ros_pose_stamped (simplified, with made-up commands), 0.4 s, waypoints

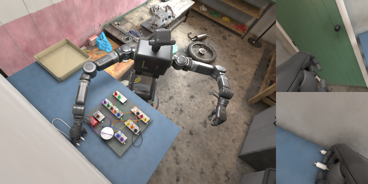R 732 -395 -2, 17 35 -92, 90 -43 0, 10, tips 17 29 107, 18 65 108, 6 43 74, -10 40 66, -22 39 59. L 535 441 192, 37 -21 -91, -93 0 -38, 11, tips 17 -29 106, 17 -65 108, 6 -44 74, -10 -40 66, -21 -39 59. Base. Camera 968 -122 1103, -53 4 -85, -13 98 13
right_pose: {position: {x: 0.7322, y: -0.3950, z: -0.0021}, orientation: {x: -0.829, y: -0.522, z: -0.170, w: 0.104}}
right_gripper: {position: 0.0103}
right_thumb: {thumb_x: 0.0171, thumb_y: 0.0290, thumb_z: 0.1066}
right_index: {index_x: 0.0177, index_y: 0.0652, index_z: 0.1076}
right_middle: {middle_x: 0.0062, middle_y: 0.0434, middle_z: 0.0744}
right_ring: {ring_x: -0.0099, ring_y: 0.0401, ring_z: 0.0665}
right_little: {little_x: -0.0216, little_y: 0.0389, little_z: 0.0592}
left_pose: {position: {x: 0.5349, y: 0.4406, z: 0.1918}, orientation: {x: -0.677, y: 0.703, z: -0.208, w: 0.062}}
left_gripper: {position: 0.0109}
left_thumb: {thumb_x: 0.0171, thumb_y: -0.0286, thumb_z: 0.1059}
left_index: {index_x: 0.0175, index_y: -0.0653, index_z: 0.1076}
left_middle: {middle_x: 0.0064, middle_y: -0.0437, middle_z: 0.0740}
left_ring: {ring_x: -0.0103, ring_y: -0.0404, ring_z: 0.0657}
left_little: {little_x: -0.0212, little_y: -0.0390, little_z: 0.0594}
base: {forward: 0.0000, left: 0.0000, turn_left: 0.000}

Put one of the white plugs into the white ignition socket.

right_pose: {position: {x: 0.7319, y: -0.3946, z: -0.0041}, orientation: {x: -0.829, y: -0.522, z: -0.169, w: 0.105}}
right_gripper: {position: 0.0104}
right_thumb: {thumb_x: 0.0171, thumb_y: 0.0289, thumb_z: 0.1067}
right_middle: {middle_x: 0.0059, middle_y: 0.0434, middle_z: 0.0749}
right_ring: {ring_x: -0.0100, ring_y: 0.0402, ring_z: 0.0664}
right_little: {little_x: -0.0210, little_y: 0.0392, little_z: 0.0590}
left_pose: {position: {x: 0.5351, y: 0.4406, z: 0.1917}, orientation: {x: -0.677, y: 0.703, z: -0.208, w: 0.062}}
left_thumb: {thumb_x: 0.0163, thumb_y: -0.0289, thumb_z: 0.1060}
left_index: {index_x: 0.0174, index_y: -0.0649, index_z: 0.1075}
left_middle: {middle_x: 0.0064, middle_y: -0.0439, middle_z: 0.0742}
left_ring: {ring_x: -0.0103, ring_y: -0.0404, ring_z: 0.0656}
left_little: {little_x: -0.0215, little_y: -0.0389, little_z: 0.0596}
base: {forward: 0.0000, left: 0.0001, turn_left: 0.000}
